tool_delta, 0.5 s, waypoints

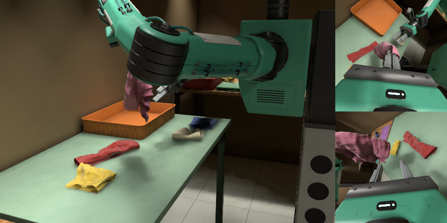R -40 264 1256, -59 40 -70, -28 71 64, 50. L -115 90 1097, 15 70 69, 97 -23 3, 2. Base. Camera 489, 0 26 97, 100 1 0

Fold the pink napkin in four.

R500500500 L495500499500499460502 B500500500
